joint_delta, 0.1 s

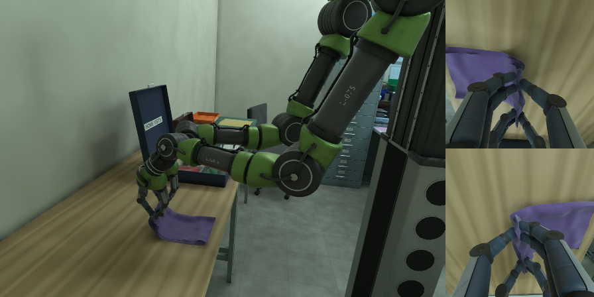R joints -20 15 78 -12 -54 -155, 605 -35 896, 1 8 -100, -100 -1 -1, 0, tips 0 -12 147, 12 5 147, -12 6 147. L joints -18 14 80 -11 -55 -156, 605 55 896, 1 -8 -100, 100 1 1, 2, tips 0 7 146, 12 -14 147, -12 -10 147. Torso joints 745. Base. Camera 291 768 1356, 14 -94 -31, -99 -16 5

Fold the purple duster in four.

R512550425507524491499t500534479i500475486m500473485 L512547429506527492498t500467478i500526487m500526486 B500500500
